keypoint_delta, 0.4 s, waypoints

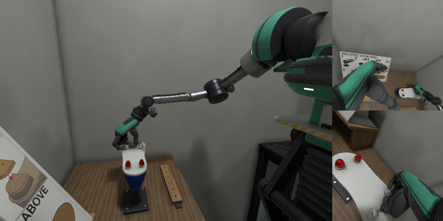R -161 328 625, 1 100 1, -86 2 -50, 13, tips 18 27 106, 18 66 107, 7 43 74, -10 41 63, -22 39 58. L -37 -151 229, -13 68 72, 85 -29 43, 96, tips 15 12 123, 21 -106 124, 4 -106 125, -13 -107 122, -28 -104 102. Base. Camera 494, 1 24 97, 100 -2 0

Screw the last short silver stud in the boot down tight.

R497498503479500506517500490t500505500i500496501m500500500r500500502l500500500 L499500500500500500501501500 B500500500
